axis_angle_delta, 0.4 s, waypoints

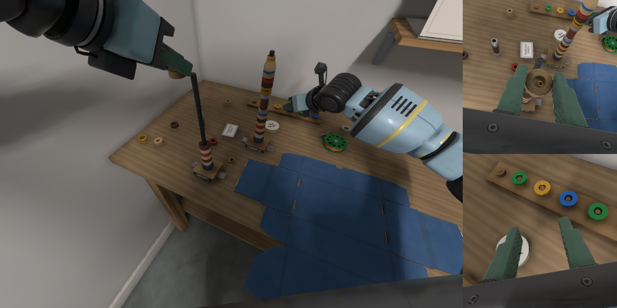R 728 -279 896, 75 12 -65, 16 -99 1, 43. L 513 52 1137, 63 -43 -64, -57 -82 0, 29. Base. Head -6 49. Camera 208 -8 1258, 66 -7 -75, -10 -99 0

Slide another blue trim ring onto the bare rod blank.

right position: 6.7 -3.6 -2.0; rotation: -0.03 -0.03 -1.00 6.1
left rotation: -0.68 0.13 -0.72 0.1; gripper: 2.5
base: 0.0 0.0 0.0
head: 0.0 -0.1
